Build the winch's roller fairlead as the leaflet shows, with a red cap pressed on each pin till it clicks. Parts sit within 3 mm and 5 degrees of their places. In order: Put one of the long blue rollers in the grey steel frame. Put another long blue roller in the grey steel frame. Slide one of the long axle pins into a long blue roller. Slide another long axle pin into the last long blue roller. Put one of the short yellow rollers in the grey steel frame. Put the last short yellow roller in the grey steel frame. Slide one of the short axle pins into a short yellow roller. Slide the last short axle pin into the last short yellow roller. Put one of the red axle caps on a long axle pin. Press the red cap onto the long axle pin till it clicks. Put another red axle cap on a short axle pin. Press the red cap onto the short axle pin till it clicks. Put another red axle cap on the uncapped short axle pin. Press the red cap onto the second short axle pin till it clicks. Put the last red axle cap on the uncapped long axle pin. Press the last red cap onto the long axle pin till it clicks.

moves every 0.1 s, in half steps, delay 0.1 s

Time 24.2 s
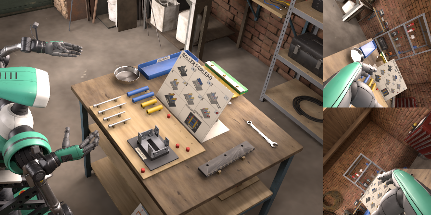C541 R442770514522488597597489476096t515488623i521606624m504606625r487607622l472604602e422862478 L410771654591497459461462416096t515512623i521394624m504394625r487393622l472396602e301815689

hold
R498496499 L498496499
R498486499e496490501 L496486499e495486497
R495474497e492478502 L495472497e491472496
R493464498501500498500e487470505 L493460498501500498500e486458493
R493458498e485464506 L495458497e483450492
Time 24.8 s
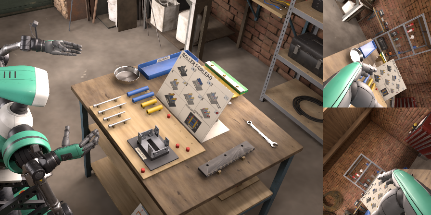C541 R442767514522488597597489476096t515488623i521606624m504606625r487607622l472604602e421860478 L410768654591497459461462416096t515512623i521394624m504394625r487393622l472396602e300812689

R498450499e484454502 L497446497e479436489
R498442499e485444498 L500442500e476424486
R500448498e484450502 L498448500500500500500e478430487
R500450500e485454504 L498452500e478434487
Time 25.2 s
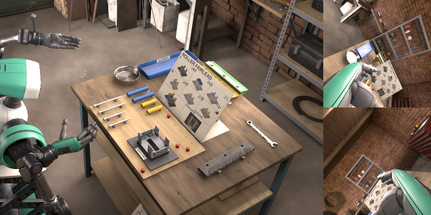C541 R441757513522487597596488476096t515488623i521606624m504606625r487607622l472604602e418851478 L409757654591496459460463416096t515512623i521394624m504394625r487393622l472396602e296799686

R500454500e483458506 L500454500e481436488
R500454500e483458506 L500456500e481434488
R500452500e483454504 L500452500e478428485
R500452500e484454502 L500450500e478426485
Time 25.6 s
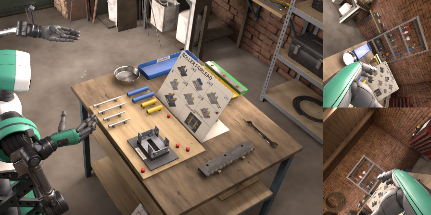C541 R441747513522487597596488476096t515488623i521606624m504606625r487607622l472604602e415841479 L409748654591496459460463416096t515512623i521394624m504394625r487393622l472396602e292786684

R500454500e485458504 L500454500e480430487
R502456500e485458504 L500458500e482434486
R500454500e484456502 L502456501e480430485
R500458500e485458504 L500458502e482430486
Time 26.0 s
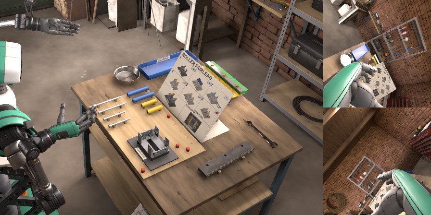C541 R441737513522487597596488476096t515488623i521606624m504606625r487607622l472604602e412832480 L409738653591496459460463416096t515512623i521394624m504394625r487393622l472396602e287772681

R500458500e485458504 L500456500e482432486
R502456501e486458503 L500458500e484432486
R502456501e486456502 L502456501e484430486
R502456500e488456501 L502456501e486430485
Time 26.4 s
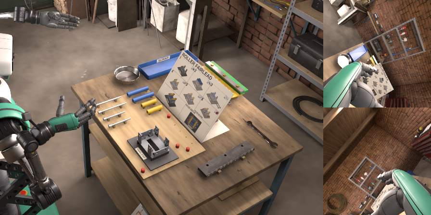C541 R441728513522487597596488476096t515488623i521606624m504606625r487607622l472604602e409823480 L409729654591496459460463416096t515512623i521394624m504394625r487393622l472396602e283757678

R502458500e488458501 L502458501e488434486
R502458501e487458499 L500460502e489436488
R502458501e487458499 L500460502e489436488
R500458502e489456499 L500460502499500502500e491436488
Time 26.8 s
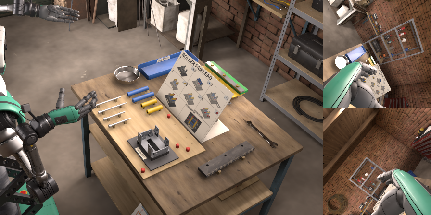C541 R441720513522487597596488476096t515488623i521606624m504606625r487607622l472604602e407814481 L409721654591496459460463416096t515512623i521394624m504394625r487393622l472396602e281744676

R502460501e490458501 L502460500e493438489
R502466501e486464503 L502466500e494446493
R502476501499500502500e484472508 L502474501e495456497
R502486501e489482505 L502488501
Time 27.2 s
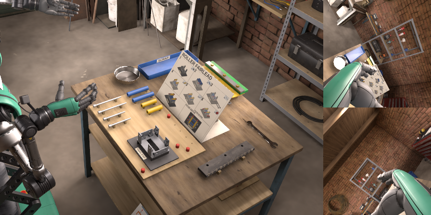C541 R442711514522487597596488476096t515488623i521606624m504606625r487607622l472604602e403805481 L410712654591497459461462416096t515512623i521394624m504394625r487393622l472396602e279730673

hold
L502502501
hold
L500496500
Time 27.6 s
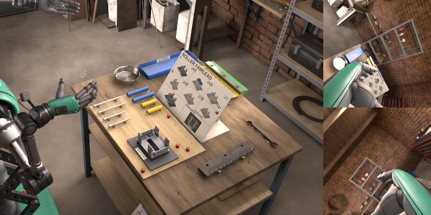C541 R442711514522488597597489477096t515488623i521606624m504606625r487607622l472604602e403804482 L410712654591497459461462416096t515512623i521394624m504394625r487393622l472396602e279728674

R498498499
hold
B503497497
B509492490
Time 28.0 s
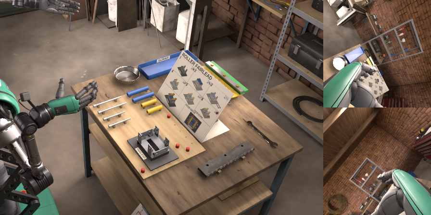C541 R442711514522488597597489476096t515488623i521606624m504606625r487607622l472604602e403804482 L410712654591497459461462416096t515512623i521394624m504394625r487393622l472396602e279728673

B516485480
B523478471
B530471463
B536465457
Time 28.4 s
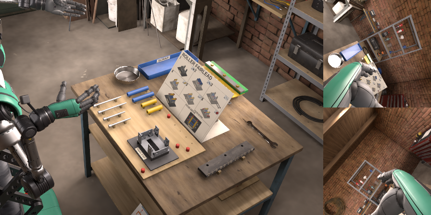C541 R446710507527488596595489472096t515488623i521606624m504606625r487607622l472604602e406804476 L421712649589497454457462418096t515512623i521394624m504394625r487393622l472396602e292728674

B539461452
B542458448
B543457445
B544456445
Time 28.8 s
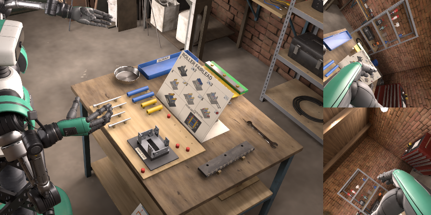C541 R459710485539488591591489460096t515488623i521606624m504606625r487607622l472604602e415804460 L453712629582497443446462425096t515512623i521394624m504394625r487393622l472396602e327728671

B542457447
B540459450
B537464454
B533469459
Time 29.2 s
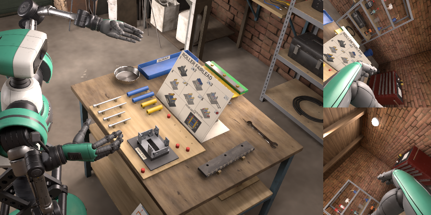C541 R470711457552488584584489446096t515488623i521606624m504606625r487607622l472604602e422804440 L486712601573497431436462434096t515512623i521394624m504394625r487393622l472396602e367728661

B527475467
B520481475
B512488485
hold
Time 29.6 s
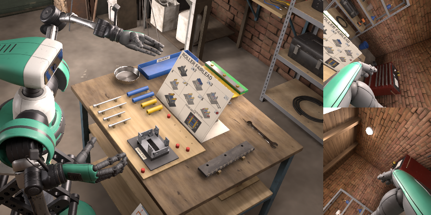C541 R475711439560488579578489439096t515488623i521606624m504606625r487607622l472604602e425804427 L504712580566497425430462440096t515512623i521394624m504394625r487393622l472396602e392728653

hold
hold
hold
hold
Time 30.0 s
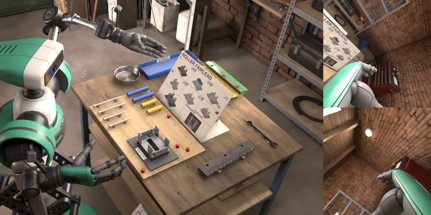C541 R474710438561488578577489438096t515488623i521606624m504606625r487607622l472604602e425804425 L505711578565497424429462441096t515512623i521394624m504394625r487393622l472396602e394728651

hold
hold
hold
hold
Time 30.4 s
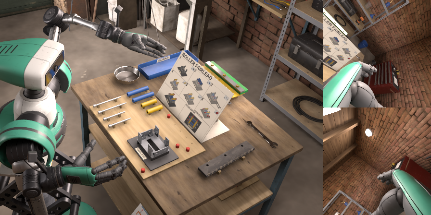C541 R475711437561488578577489438096t515488623i521606624m504606625r487607622l472604602e425804425 L506712578565497424429462441096t515512623i521394624m504394625r487393622l472396602e394728651

hold
hold
hold
Li501500500r500511501l500502501
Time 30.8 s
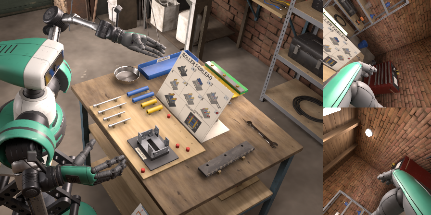C541 R474710438561488578577489438096t515488623i521606624m504606625r487607622l472604602e425804425 L505712578565497424429462441096t515512623i521394624m504394625r487393622l472396602e394728651

Li502500500m501500500r500542494l502524507
Li502500500m502500500r502563467l506554496
Lr503550448l507560468
Ll505537455
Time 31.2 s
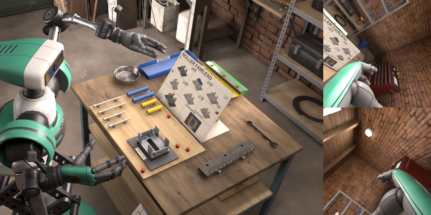C541 R474710437561488578577489438096t515488623i521606624m504606625r487607622l472604602e425804425 L505711578565497424429462441096t515512623i523395624m505394625r488439612l474425609e394728651

Ll501510465
Ll500500486
Lr500499495l500499495
Ll500499497
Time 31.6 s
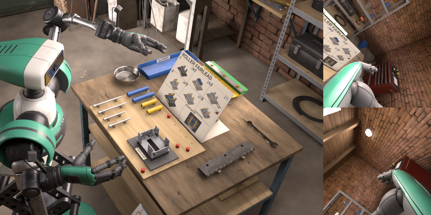C541 R474710437561488578577489438096t515488623i521606624m504606625r487607622l472604602e425804425 L505711578565497424429462441096t515512623i523394624m506394625r490461570l478462563e394728651

L500500498496502501500r500500498l501500498
L499500496493504504500r500500499
L499500494487506505500
L498500492479508507500
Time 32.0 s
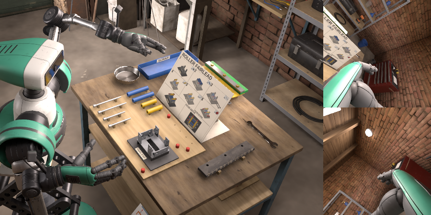C541 R474710437561488578577489438096t515488623i521606624m504606625r487607622l472604602e425804425 L505712578564496423429460443096t515512623i523394624m506394625r490460567l479461560e395729651

L496498491473512509500e503516505
L495496489468514510500e501516506
L493492489462516512500e503518505
L493488487456518513500e506524507
